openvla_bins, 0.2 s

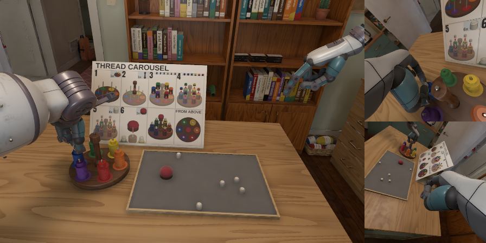R 392 -84 720, -3 86 51, -95 -18 25, 0, tips 44 96 117, 40 136 150, 8 50 80. L -326 82 733, -3 86 51, 75 36 -56, 1, tips 24 -43 133, 28 -72 135, 9 -56 79. Camera 530, 3 -86 -50

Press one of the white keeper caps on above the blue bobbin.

128 128 128 128 128 128 0 128 128 128 128 128 128 128 128 128 128 126 127 128 128 128 0 128 128 128 128 128 128 128 128 128
